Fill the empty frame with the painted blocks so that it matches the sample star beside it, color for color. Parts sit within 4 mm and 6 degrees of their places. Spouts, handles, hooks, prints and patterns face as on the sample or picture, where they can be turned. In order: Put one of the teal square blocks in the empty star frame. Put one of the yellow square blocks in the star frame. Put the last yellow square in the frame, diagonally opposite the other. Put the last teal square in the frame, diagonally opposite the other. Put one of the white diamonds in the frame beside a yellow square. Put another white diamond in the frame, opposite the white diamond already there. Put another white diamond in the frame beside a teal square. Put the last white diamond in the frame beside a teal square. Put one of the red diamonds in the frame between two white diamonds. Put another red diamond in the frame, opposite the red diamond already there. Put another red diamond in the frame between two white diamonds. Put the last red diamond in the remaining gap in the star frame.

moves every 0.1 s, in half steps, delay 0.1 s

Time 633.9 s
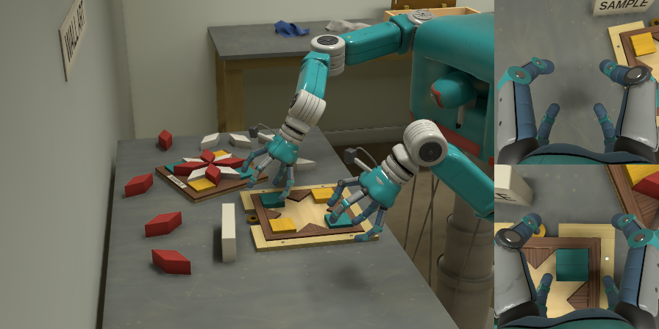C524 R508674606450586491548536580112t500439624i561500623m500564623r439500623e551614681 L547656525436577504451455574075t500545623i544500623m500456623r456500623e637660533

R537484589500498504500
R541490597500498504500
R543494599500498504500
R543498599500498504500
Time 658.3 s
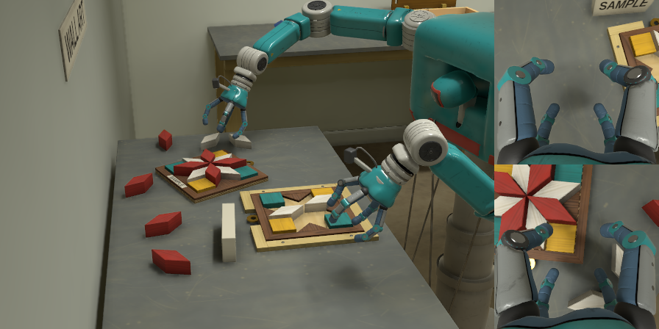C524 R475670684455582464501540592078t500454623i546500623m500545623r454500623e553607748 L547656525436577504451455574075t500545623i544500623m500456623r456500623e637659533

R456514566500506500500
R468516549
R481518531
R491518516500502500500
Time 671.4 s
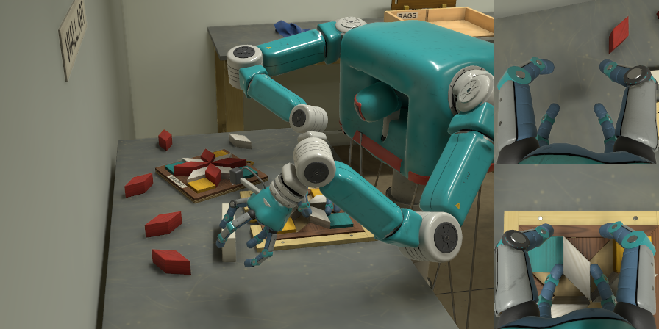C524 R539679573509582444421540546066t500455623i545500623m500535623r466500624e498619664 L494656505436577504451455574075t500545623i544500623m500456623r456500623e584660513

R502496500t500496500i504500500m500503500r497500500
Rt500495500i505500500m500504500r496500500
R502494500t500499500i502500500r495500500
R500492500t500502500i499500500
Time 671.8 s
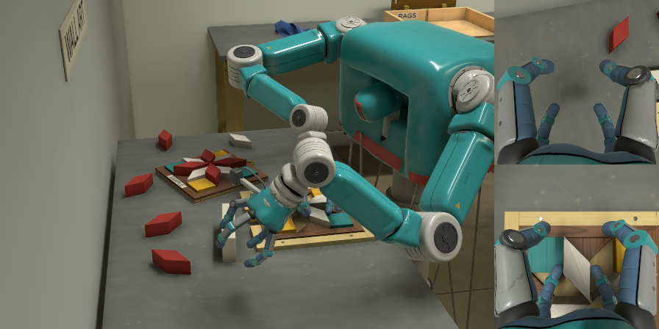C524 R539679573509582444421540547075t500450623i549500623m500538623r463500623e498618663 L494656505436577504451455574075t500545623i544500623m500456623r456500623e584660513

R500490500m500503500r495500500
R502490500i498500500m500508500r491500500
hold
Rr495500500
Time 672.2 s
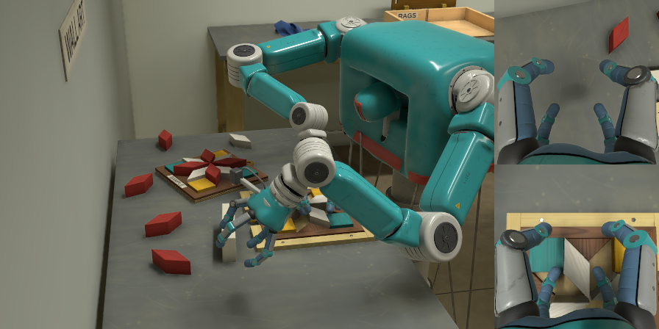C524 R539677573509582444421540547078t500453623i547500623m500544624r455500623e497618663 L494656505436577504451455574075t500545623i544500623m500456623r456500623e584660513

hold
hold
R500484502500502500500t500503500i496500500m500496500r504500500e500484496
R498472504500504500500t500507499i490500499m500490499r510500499
R490470512500512500500t500501500i499500500m500500499r500500499
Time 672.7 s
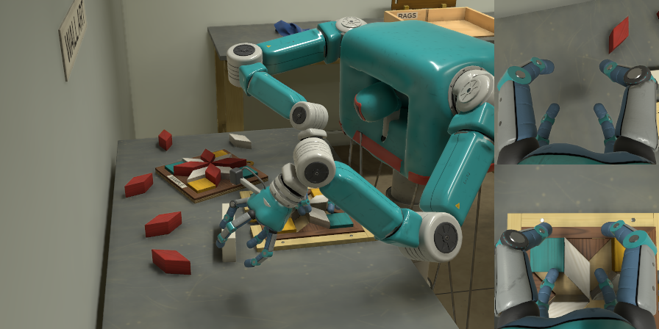C524 R539675573508582444421540547077t500454623i545500623m500545623r455500623e497615663 L494657505436577504451455574075t500545623i544500623m500456623r456500623e584660513

R479474521500522500500t500498500m500503500r497500500
R467480533500530500500
R457484541500536500500
R453488546500538500500
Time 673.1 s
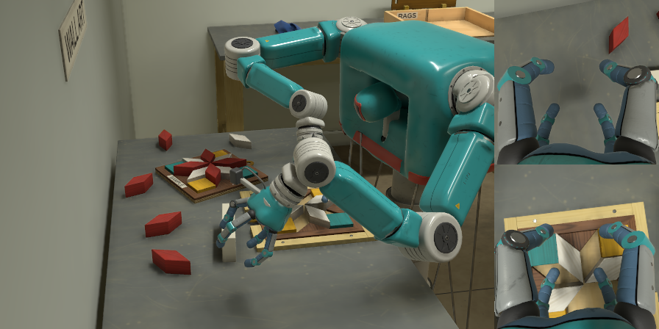C524 R533671578498582444431540561077t500454623i545500623m500545623r455500623e495614670 L494656505436577504451455574075t500545623i544500623m500456623r456500623e584660513

R455490545500538500500
R456492547500538500500
R456494547500538502500
R458496549500536502500
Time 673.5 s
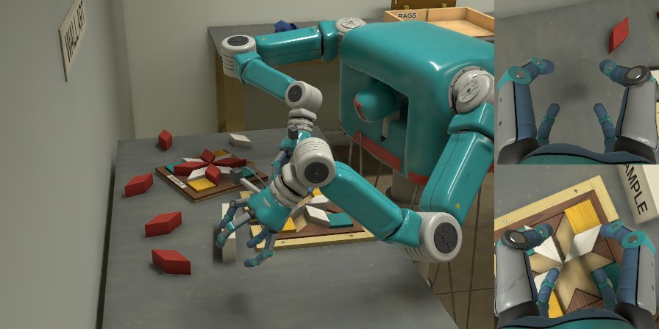C524 R523669587484582446448540576078t500454623i545500623m500546623r454500623e493615677 L494656505436577504451455574075t500545623i544500623m500456623r456500623e584660513

R458494549500536500500e495498536
R458496551500538500500e495496536
R460496551500538500500
R462498553500538500500
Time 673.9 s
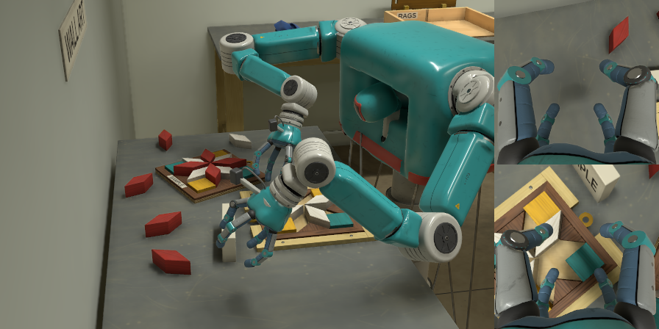C524 R512669600468582453475540588078t500454623i545500623m500546623r454500623e492615687 L494656505436577504451455574075t500545623i544500623m500456623r456500623e584660513

R462496553500538500500
R464496555500538500500
R466498557500538500500
R468498559500538502500
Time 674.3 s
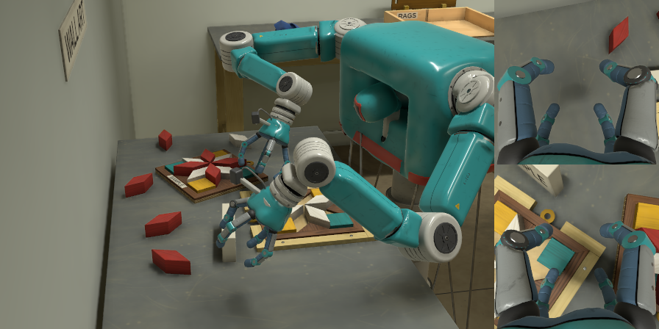C524 R503669612456583464501540592078t500454623i545500623m500546623r454500623e492616695 L494656505436577504451455574075t500545623i544500623m500456623r456500623e584660513

R468498559500538502500
R470498559500538500500e503494532
R474496561500538500500
R476496563500536500500
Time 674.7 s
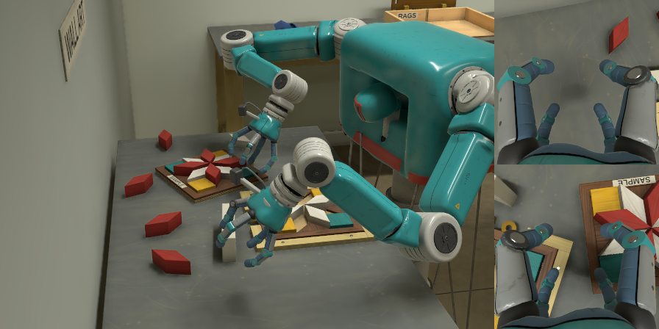C524 R496669625448582478527540588078t500454623i545500623m500546623r454500623e493615702 L494656505436577504451455574075t500545623i544500623m500456623r456500623e584659513

R478498563500536500500
R480498563500538500500
R484498565500538500500
R486498566502538500500
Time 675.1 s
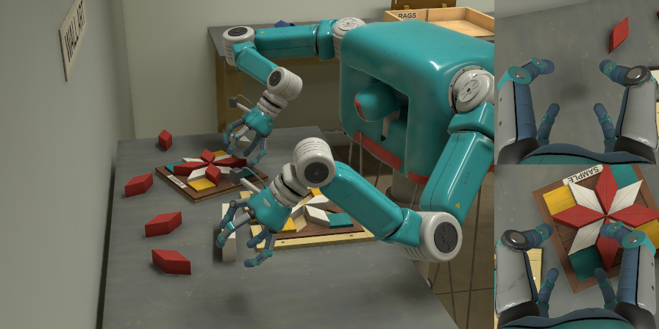C524 R491669639444582493550540577078t500454623i545500623m500546623r454500623e494616710 L494656505436577504451455574075t500545623i544500623m500456623r456500623e584660513

R486498566502538500500
R488498564500538500500
R492496564500538500500e509490538
R494498566500538500500e509472532
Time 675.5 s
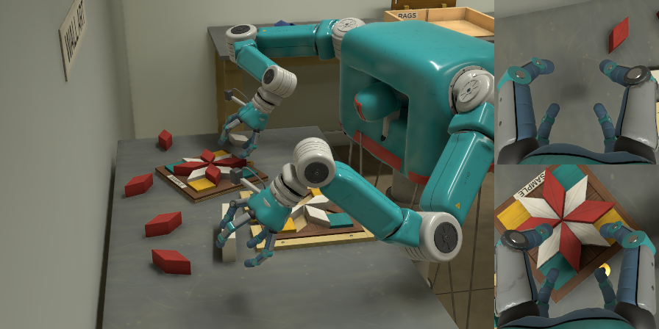C524 R488669654444583510570540560078t500454623i545500623m500546623r454500623e497615718 L494656505436577504451455574075t500545623i544500623m500456623r456500623e584660513

R496498566500538502500e509468532
R498498566500538500500
R498498566500536500500e515480536
R500498568500538500500e517474533
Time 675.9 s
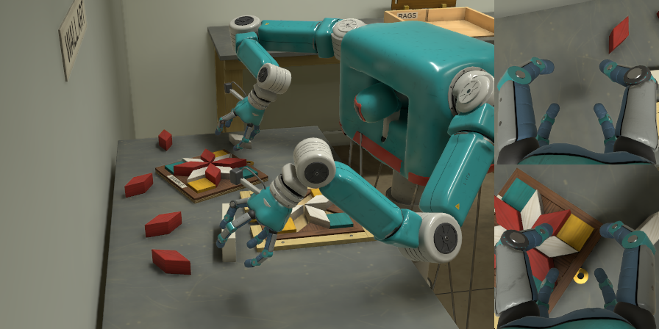C524 R487669669449582525584540537078t500454623i545500623m500546623r454500623e499609726 L494656505436577504451455574075t500545623i544500623m500456623r456500623e584660513

R502500566500538500500e519484535
R504502566500538500500e521492539
R504504566500538500500e521492537
R504502566500538500500
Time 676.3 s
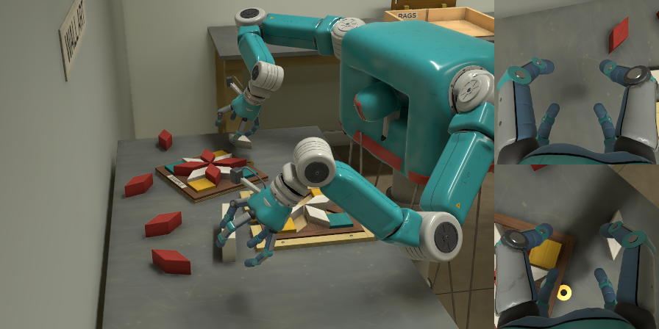C524 R488670684458582538591540512078t500454623i545500623m500546623r454500623e504606734 L494657505436577504451455574075t500545623i544500623m500456623r456500623e584660513

R506504564500536500500
R508508562500536500500
R508510558500534500500
R505512546502528500500
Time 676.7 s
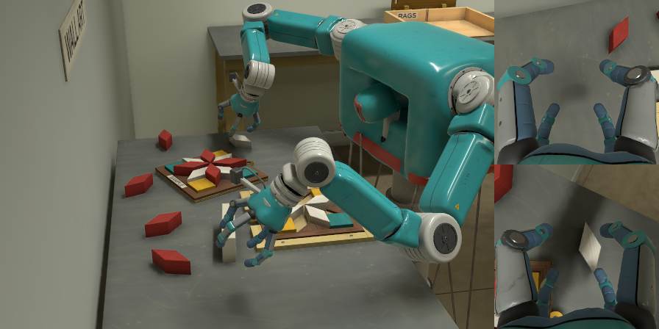C524 R489672698470582548591540487078t500454623i545500623m500546623r454500623e510605742 L494656505436577504451455574075t500545623i544500623m500456623r456500623e584660513

R503514536502524500500
R505514522500518500500
R502512512500512500500
R502506504
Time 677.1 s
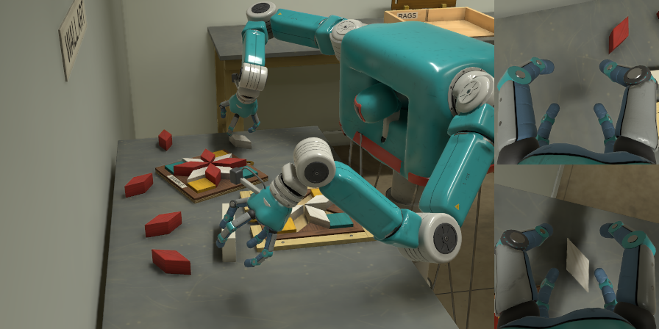C524 R490675704478582553587541473078t500454623i545500623m500546623r454500623e511606744 L494656505436577504451455574075t500545623i544500623m500456623r456500623e584660513

hold
R502498500
hold
hold
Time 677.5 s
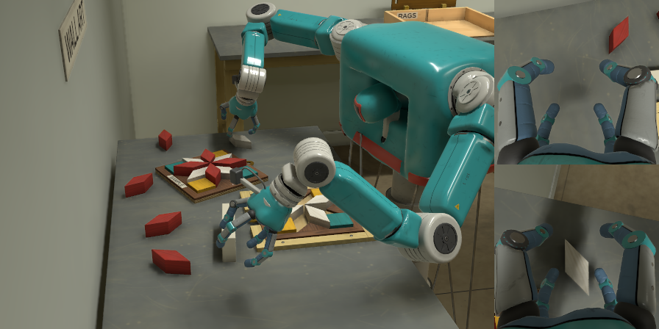C524 R490676705479582553587540472078t500454623i545500623m500546623r454500623e511606743 L494656505436577504451455574075t500545623i544500623m500456623r456500623e584660513

hold
R502504500t500501500m500499500r501500500
R502514498
R502520498
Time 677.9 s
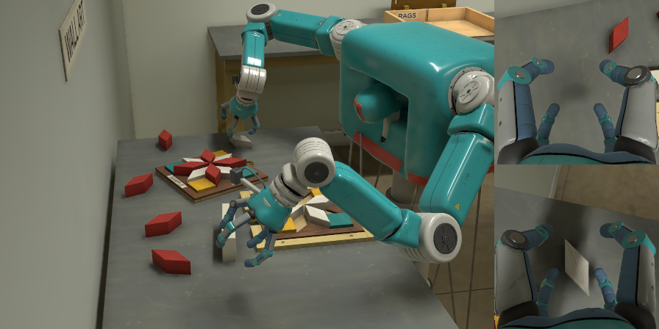C524 R490677705479582553587540472078t500454623i545500623m500545623r455500623e511607743 L494656505436577504451455574075t500545623i544500623m500456623r456500623e584660513

R500522498
R502516500
R502508500
hold
